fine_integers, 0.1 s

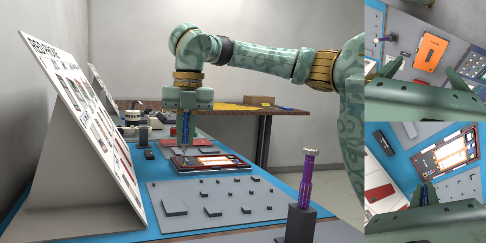R 568 -244 77, 0 0 -100, -94 35 -1, 13. L 535 225 234, 0 0 -100, 0 100 0, 110. Base. Camera 807 268 221, -40 -90 -18, -91 40 5
56761,-24419,7716,-17839,25822,-66,1335,53480,22459,23435,15,-31405,4,11000,0,0,0

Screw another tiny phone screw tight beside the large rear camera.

56778,-24509,7354,-12404,28877,72,30,53516,22433,23404,14,-31406,-2,11000,-3,0,-1
